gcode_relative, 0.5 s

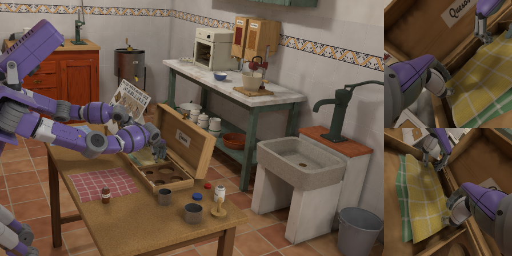R 717 -86 32, 14 0 -99, 66 74 9, 24, tips 15 27 124, 21 66 125, 4 67 125, -12 66 121. L 716 96 32, 14 1 -99, -97 21 -14, 24, tips 15 -27 124, 21 -66 126, 4 -66 125, -13 -66 122. Base. Camera -63 -1680 877, 48 80 -35, 87 -49 8

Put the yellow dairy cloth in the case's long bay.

T1 G91 G1 X1.4 Y0.0 Z0.0 A0.0 B0.0 C0.0 S4.8
T1 M100 (thumb) 1.1 13.4 -3.4
T1 M100 (index) 0.0 -6.8 -2.0
T1 M100 (middle) 0.0 -2.8 -0.9
T1 M100 (ring) 0.3 -3.7 -0.3
T2 G91 G1 X1.5 Y0.2 Z0.9
